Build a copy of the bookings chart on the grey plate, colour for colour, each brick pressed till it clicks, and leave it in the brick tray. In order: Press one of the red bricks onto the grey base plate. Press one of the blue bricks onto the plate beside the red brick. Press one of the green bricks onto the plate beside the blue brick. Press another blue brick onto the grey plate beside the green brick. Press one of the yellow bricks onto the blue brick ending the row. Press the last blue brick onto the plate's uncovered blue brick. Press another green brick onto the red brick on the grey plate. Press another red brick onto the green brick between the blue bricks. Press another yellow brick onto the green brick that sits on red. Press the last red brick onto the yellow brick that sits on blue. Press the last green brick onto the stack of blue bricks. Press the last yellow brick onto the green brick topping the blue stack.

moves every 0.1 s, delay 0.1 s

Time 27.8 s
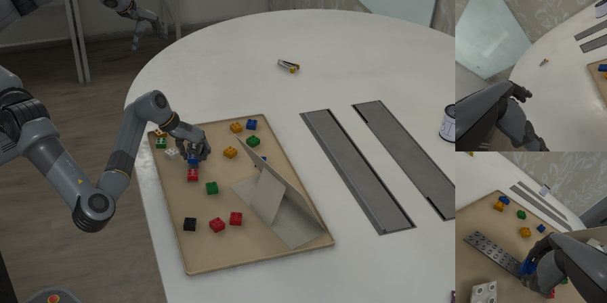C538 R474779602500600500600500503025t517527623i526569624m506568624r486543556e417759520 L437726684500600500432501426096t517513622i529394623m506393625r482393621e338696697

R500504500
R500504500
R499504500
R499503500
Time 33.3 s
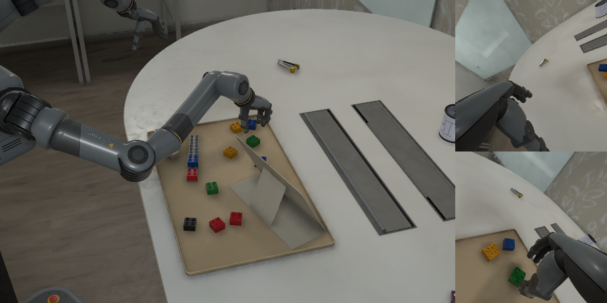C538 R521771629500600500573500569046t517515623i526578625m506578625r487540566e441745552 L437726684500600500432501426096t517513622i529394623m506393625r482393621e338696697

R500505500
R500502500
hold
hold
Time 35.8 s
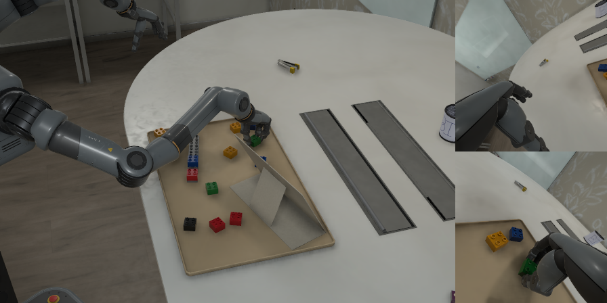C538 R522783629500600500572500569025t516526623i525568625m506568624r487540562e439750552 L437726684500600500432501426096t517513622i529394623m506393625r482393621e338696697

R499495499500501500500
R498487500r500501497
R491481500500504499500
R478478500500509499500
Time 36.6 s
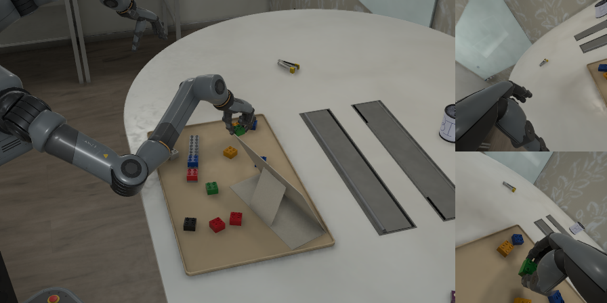C538 R507772628501600500586499550025t516526623i525568625m506568624r487542557e437751545 L437726684500600500432501426096t517513622i529394623m506393625r482393621e338696697

R461494490499518501500e492504486
R461498488499518501500
R462502487500517501500
R462506488500517501500
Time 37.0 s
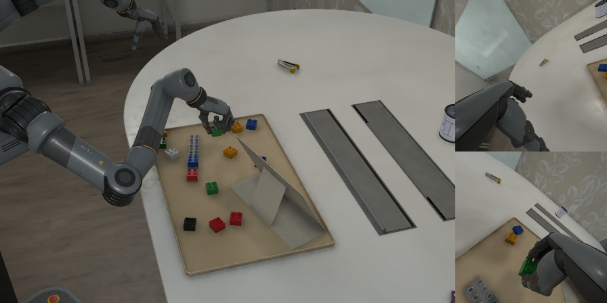C538 R490770623501600500597499525025t516526623i525568625m506568624r486542557e433753538 L437726684500600500432500426096t517513622i529394623m506393625r482393621e338696697

R465509489499516500500
R471513491499514500500
R479515494499510501500
R490514497
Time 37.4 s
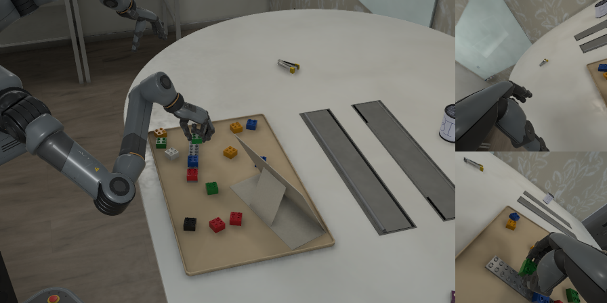C538 R476774619501600501600499503025t516526623i525567625m506568624r486542557e428758535 L437726684500600500432501426096t517513622i529394623m506393625r482393621e338696697

R496511499499501501500
R499507500
R500504500
hold
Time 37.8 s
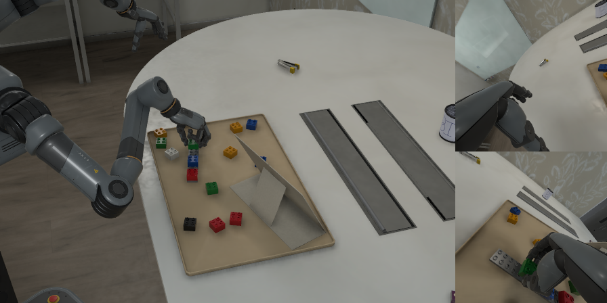C538 R474778618500600500600500501025t516526623i525568625m506568624r486542557e426760535 L437726684500600500432501426096t517513622i529394623m506393625r482393621e338696697

hold
hold
R500504500502501500500
R500508499503501500500
R500508499
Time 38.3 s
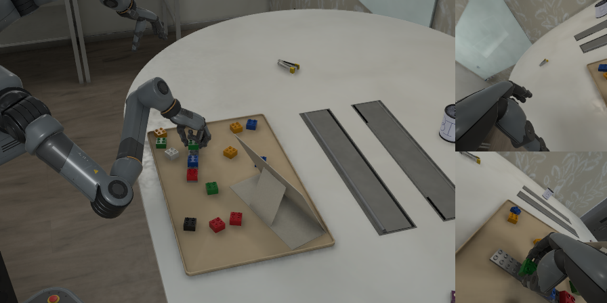C538 R474779619500600501600500501025t516526623i525568625m506568624r486542557e426761534 L437726684500600500432501426096t517513622i529394623m506393625r482393621e338696697

R500505499
R500503500
R500502500
R500502500t507536485i498480493r500501500
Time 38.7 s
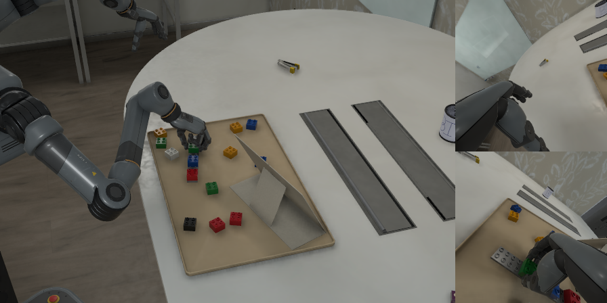C538 R474782618500600502600500500025t516526623i525567625m506568624r486542557e424762533 L437726684500600500432501426096t517513622i529394623m506393625r482393621e338696697

hold
hold
R500504500
R500507500
R500509500499500500500
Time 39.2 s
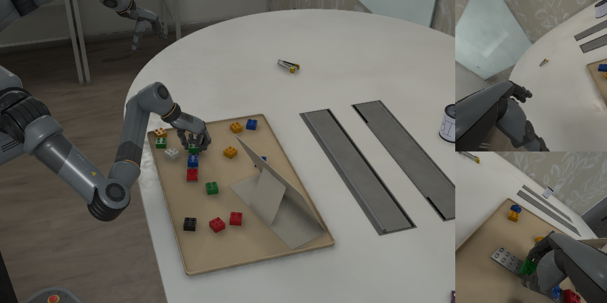C538 R474782618500600502600500501025t517526623i525567625m506568624r486543556e424762533 L437726684501600500432501426096t517513622i529394623m506393625r482393621e338696697

R500510500499500500500
hold
R500508500
hold
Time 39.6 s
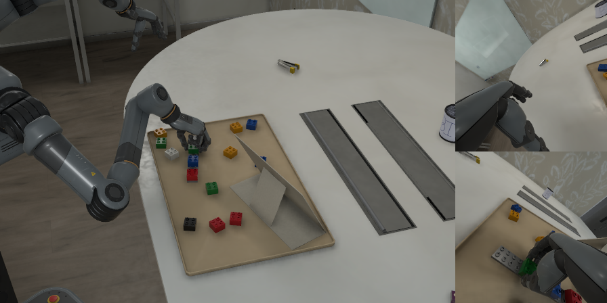C538 R474783618502600502600498501025t517526623i525567625m506568624r486543556e424762533 L437726684501600500432501426096t517513622i529394623m506393625r482393621e338696697

hold
R500504500t503519495i499490498m500490497
R500501500t500499500i500499500m500499500e502497499
R500500500i500501500m500501500
Rt500499500i500502500m500502500
R499499500t500499500i500502500m500502500
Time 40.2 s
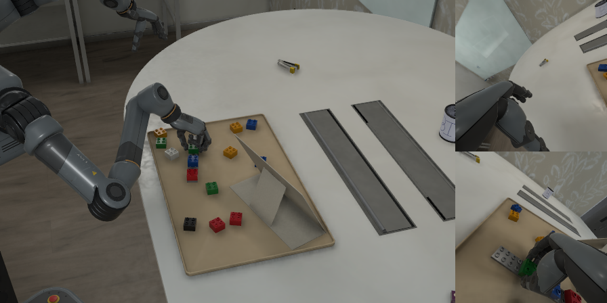C538 R475783618501600502600499501028t517523623i525568625m506569625r486543556e425761533 L437726684500600500432501426096t517513622i529394623m506393625r482393621e338696697

R499497500t500498500i500503500m500503500
R500490500t500492500i501508500m500508500r500498504
R502483501t500492500i501508500m500508500r500497506
R510479507500501500500t500494500i501505500m500505500r500497507
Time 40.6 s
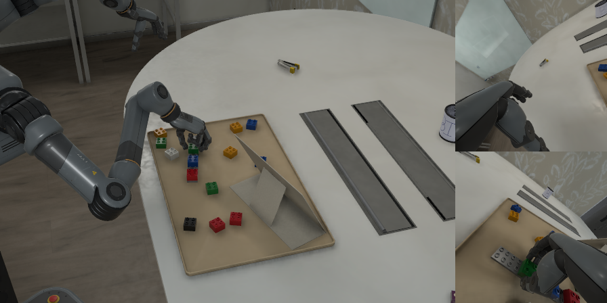C538 R474781618501600502600499501035t517521623i526573625m506573625r486543557e425761533 L437726684500600500432501426096t517513622i529394623m506393625r482393621e338696697

R520479513500502500500t500501500i500499500m500499500r500499506
R531484521500504500500r500500504
R537491527499506500500
R539494531499509500500
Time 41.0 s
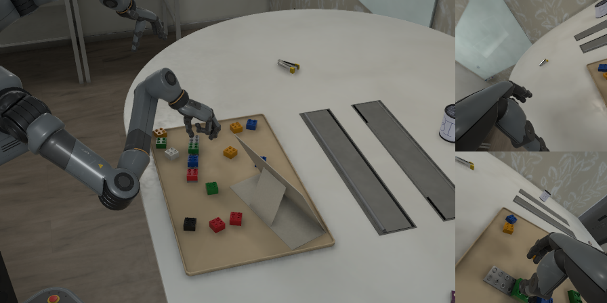C538 R483772623500600502600500497042t517517623i526576625m506576625r487540565e431758542 L437726684501600501432501426096t517513622i529394623m506393625r482393621e338696697

R539495532500510500500r500500501
R539495531500508499500
R539495530500506499500e512481542
R540496529500505499500
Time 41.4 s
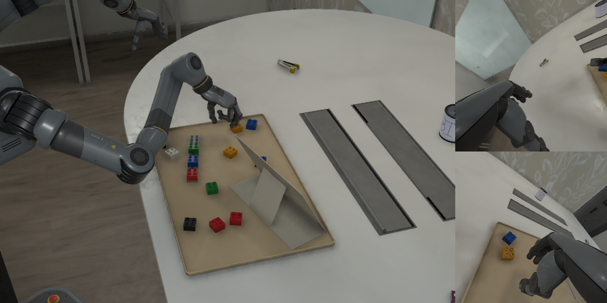C538 R500770637500600500599500484040t517518624i526575625m506576625r487540566e439753563 L437726684500600500432501426096t517513622i529394623m506393625r482393621e338696697

R539498528501503499500
R534500524501502499500
R527502518500502499500
R517505511
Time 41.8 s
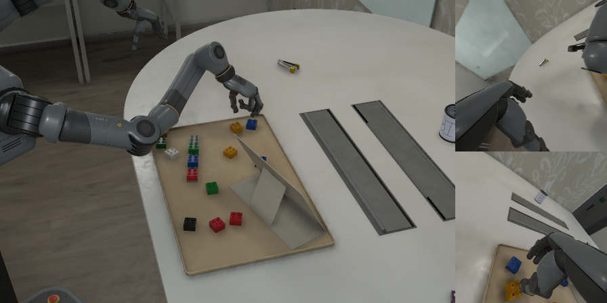C538 R516769649499600500598501479040t517518624i526575625m506576625r487540567e441743581 L437726684500600500432501426096t517513622i529394623m506393625r482393621e338696697

R508507505
R502507501
R501505500
R500503500500500500500
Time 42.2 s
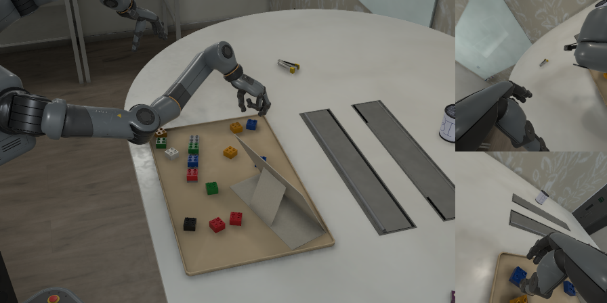C538 R521771652500600500597500478040t517518624i526575625m506576625r487540567e440741588 L437726684500600500432501426096t517513622i529394623m506393625r482393621e338696697

R500501500
hold
hold
R499504499
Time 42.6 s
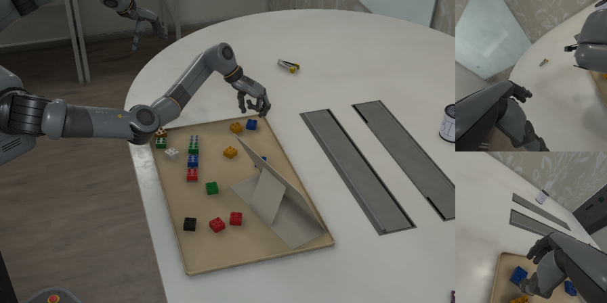C538 R521772652500600500597500478040t517518624i526575625m506576625r487540567e440741588 L437726684500600500432501426096t517513622i529394623m506393625r482393621e338696697

R499509498
R499515498
R499519499
R499519500
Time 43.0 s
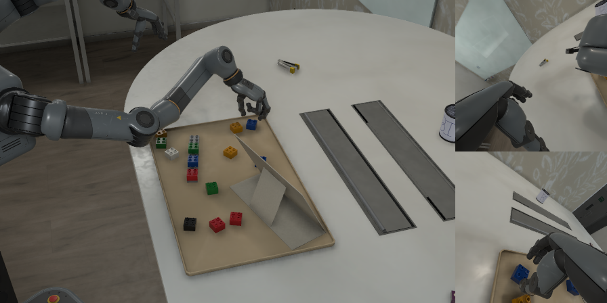C538 R521776652500600500597500478040t517518624i526575625m506576625r487540567e440743587 L437726684500600500432501426096t517513622i529394623m506393625r482393621e338696697

R500516500t500502500i500496500m500497500
R500511500t500505500i499494500m500495500
R500506500m500495500
R500502500t500504500i499494500m500494500
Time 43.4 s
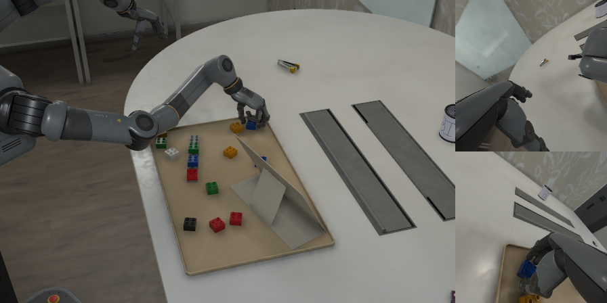C538 R521783652500600500597500478036t517520624i526572625m506573625r487540567e439745587 L437726684500600500432501426096t517513622i529394623m506393625r482393621e338696697

Rt500504500i499494500m500494500
Rt500504500i500496500m500494500
Rt501506499i500496499m500497499
R499498500t502521494i499489496m500491496r500500498
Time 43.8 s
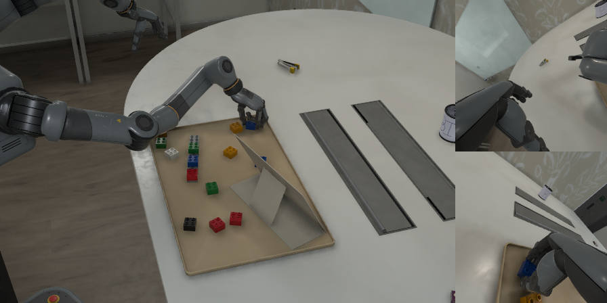C538 R521783652500600500597500478028t517522624i525567625m506567625r487540567e439746587 L437726684500600500432501426096t517513622i529394623m506393625r482393621e338696697

R499491500t504534488i499483494m500485493r500500497
R498481499t504538485i498481493m500483492
R489474496t504538485i498479493m500482492r500500497e505496488
R477474493r500500497
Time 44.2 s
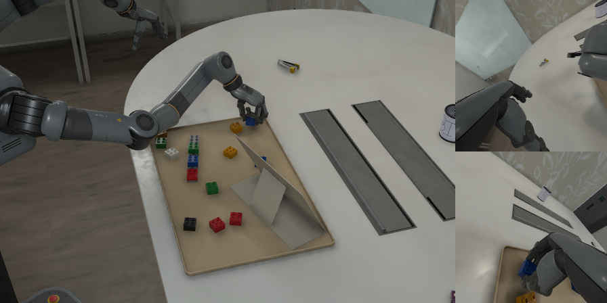C538 R520778651500600500597500478025t516525623i525567625m506567624r487540564e439745586 L437726684500600500432501426096t517513622i529394623m506393625r482393621e338696697

R464482487500497500500
R454492483500495500500t506538484r500500497
R450498480500492501500
R450501480499490501500e493517459
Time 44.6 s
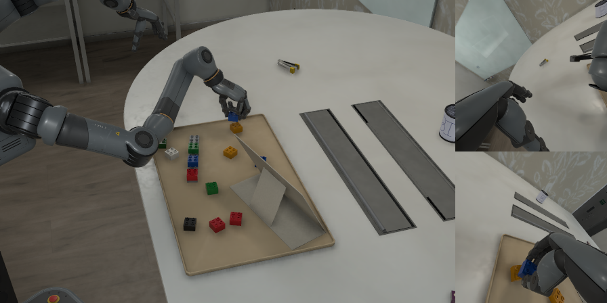C538 R503771646501600501599499483025t515525623i525566625m506567624r487540560e440750574 L437726684500600500432500426096t517513622i529394623m506393625r482393621e338696697

R450503480499490501500r500501498e491514461
R451505481499491501500e489514465
R457507483500493501500e488512471
R465509487500494501500m500481492r500501498
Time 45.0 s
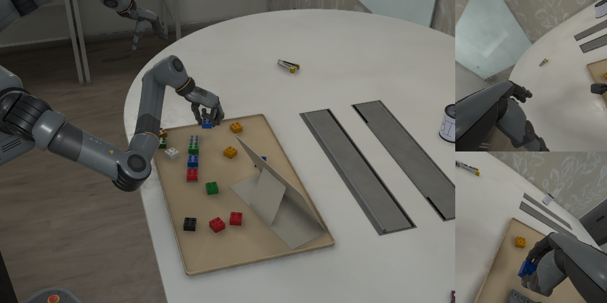C538 R482773637501600500600499497025t516525623i525566625m506567624r487541558e436757557 L437726684500600500432500426096t517513622i529394623m506393625r482393621e338696697

R478511492499496501500
R490512496
R497509499
R500506500500500501500
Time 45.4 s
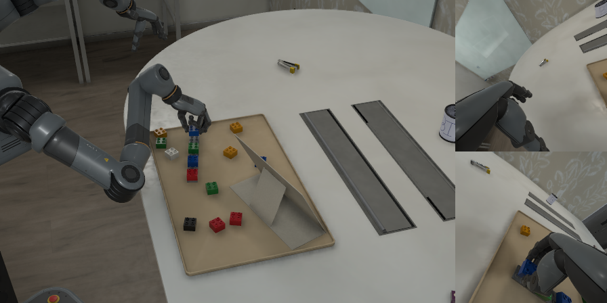C538 R474777634501600500600499502025t516525623i525566625m506567625r487542556e432760549 L437726684500600500432501426096t517513622i529394623m506393625r482393621e338696697

hold
hold
R499500500
hold
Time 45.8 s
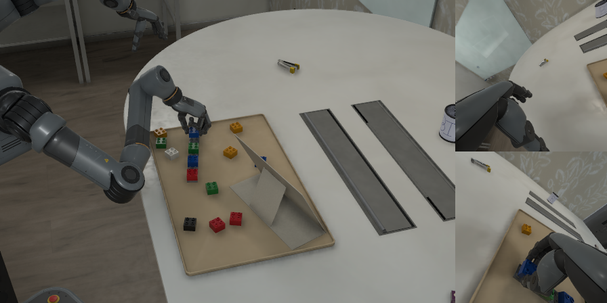C538 R474778634500600500600500502025t516525623i525566625m506567625r487542556e432760549 L437726684500600500432501426096t517513622i529394623m506393625r482393621e338696697

hold
hold
R500503500501501500500
R500506500
R500507500501501500500
